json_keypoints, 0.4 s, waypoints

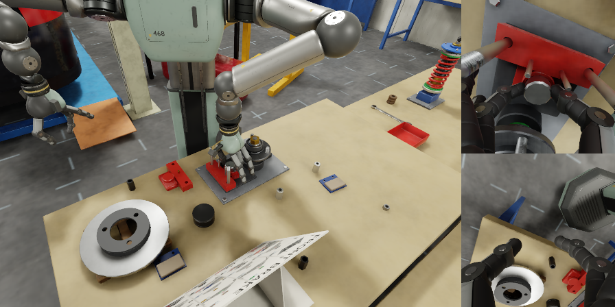R 374 -343 192, 0 -1 -100, -91 42 0, 41, tips 0 -30 145, 23 102 129, 0 29 146, -23 103 129. L 355 172 57, 0 3 -100, -64 -77 -2, 27, tips 0 23 144, 23 -79 145, 0 -22 146, -23 -77 145. Base. Camera 1016 174 707, -74 0 -67, -1 100 1
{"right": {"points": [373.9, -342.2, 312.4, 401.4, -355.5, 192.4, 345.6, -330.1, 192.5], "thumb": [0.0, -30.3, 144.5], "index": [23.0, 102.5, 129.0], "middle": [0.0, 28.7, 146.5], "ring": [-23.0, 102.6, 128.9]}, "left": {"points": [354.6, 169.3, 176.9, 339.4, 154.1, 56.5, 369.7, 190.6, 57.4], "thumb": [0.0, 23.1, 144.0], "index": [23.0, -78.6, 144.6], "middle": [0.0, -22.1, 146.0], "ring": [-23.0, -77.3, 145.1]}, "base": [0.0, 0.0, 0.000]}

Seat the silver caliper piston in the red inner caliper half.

{"right": {"points": [374.5, -342.1, 312.2, 401.8, -355.5, 192.1, 346.1, -330.0, 192.2], "thumb": [0.0, -30.4, 144.5], "index": [23.0, 102.6, 128.9], "middle": [0.0, 29.1, 146.7], "ring": [-23.0, 102.0, 129.3]}, "left": {"points": [354.4, 169.3, 164.6, 343.7, 159.6, 44.3, 364.7, 184.9, 44.9], "thumb": [0.0, -6.8, 129.7], "middle": [0.0, 21.5, 120.4], "ring": [-23.0, -77.8, 145.0]}, "base": [0.0, -0.1, 0.000]}
